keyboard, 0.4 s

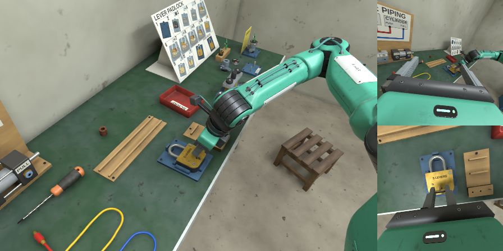R 72 595 509, -30 94 16, 47 0 88, 25. L -84 359 66, -22 7 97, 96 -15 23, 110. Base. Camera 675, 5 70 71, 100 -7 0

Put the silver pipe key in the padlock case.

R> f8 x25
